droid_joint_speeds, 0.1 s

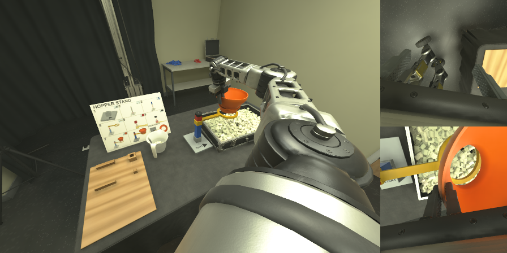R joints 93 80 -94 56 -107 88 -5, 355 -709 287, -9 -29 -95, -30 -90 30, 10. L joints 93 77 -86 135 95 -94 107, 303 274 306, 0 0 -100, 75 -66 0, 110. Torso joints 471. Base. Camera 92 -69 617, 48 -63 -61, -80 -61 0

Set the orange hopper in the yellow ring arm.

[-0.01, 0.00, 0.00, -0.02, 0.00, -0.05, -0.09, 1.00, 0.00, 0.00, 0.00, 0.00, 0.00, 0.00, 0.00, 0.00, 0.000, 0.000, 0.000, 0.00]
